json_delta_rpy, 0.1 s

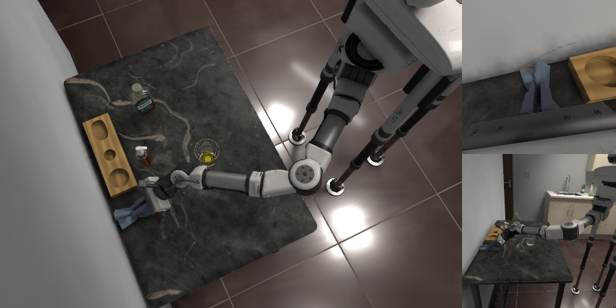R 1008 -66 773, 80 -11 -59, -14 -99 0, 8. Base. Camera 926 329 2102, -20 -27 -94, -84 55 2

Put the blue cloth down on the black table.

{"arm": {"grip": 0.44}}
